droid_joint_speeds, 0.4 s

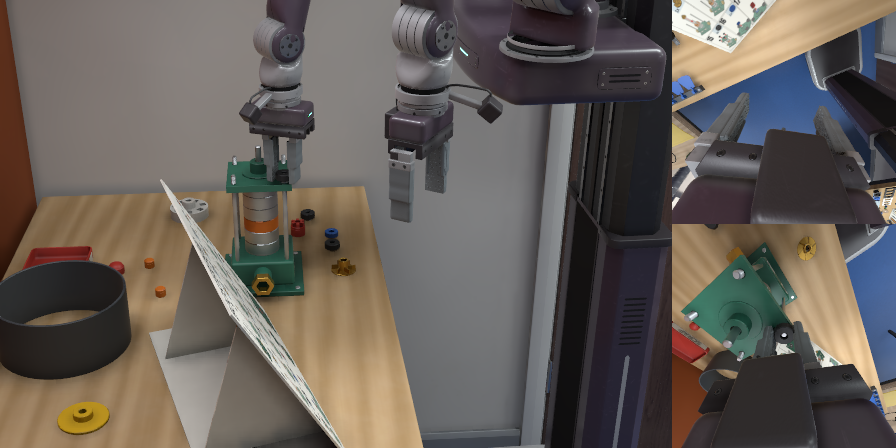R joints -27 61 5 96 0 18 141, 429 4 216, 0 0 -100, -91 40 0, 28. L joints 36 22 25 131 2 2 -72, 259 334 314, 0 0 -100, -57 -82 0, 94. Torso joints 934. Base. Camera 466 1516 855, -7 -90 -44, -100 8 -1

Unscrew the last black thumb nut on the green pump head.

[0.00, -0.02, 0.05, -0.03, -0.01, 0.00, -2.06, 1.00, -0.01, 0.01, 0.00, 0.00, -0.01, 0.00, 0.02, 0.00, 0.000, 0.000, 0.000, 0.000]
